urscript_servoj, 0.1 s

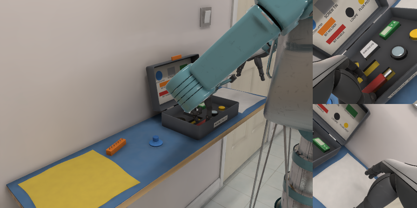R joints -4 53 -16 134 22 -72 45, 368 -289 138, 0 0 -100, 100 0 0, 96, tips 15 -12 123, 21 106 124, 4 106 125. L joints 43 28 -79 108 18 -82 77, 376 75 47, -19 0 -98, -98 2 19, 20, tips 15 -24 124, 15 -74 125, 7 -43 72. Torso joints 397. Base. Camera -137 835 488, 65 -65 -38, -72 -70 -3
servoj([-0.0683, 0.9319, -0.2797, 2.3334, 0.3834, -1.2573, 0.7868]) # right
rq_move(0) # right
set_thumb([0.015, -0.012, 0.123]) # right
set_index([0.021, 0.106, 0.124]) # right
set_middle([0.004, 0.106, 0.125]) # right
servoj([0.7452, 0.4885, -1.3784, 1.8864, 0.3171, -1.4388, 1.3354]) # left
rq_move(202) # left
set_thumb([0.015, -0.024, 0.124]) # left
set_index([0.015, -0.074, 0.125]) # left
set_middle([0.007, -0.043, 0.072]) # left
set_torso([0.397])
set_base([0.000, 0.000, 0.0000])

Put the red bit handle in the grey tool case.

servoj([-0.0669, 0.9310, -0.2810, 2.3324, 0.3830, -1.2577, 0.7863]) # right
servoj([0.7791, 0.5267, -1.3568, 1.9513, 0.3464, -1.4868, 1.3491]) # left
rq_move(198) # left
set_thumb([0.015, -0.022, 0.125]) # left
set_index([0.015, -0.071, 0.125]) # left
set_middle([0.007, -0.043, 0.074]) # left
set_base([0.000, 0.000, -0.0001])
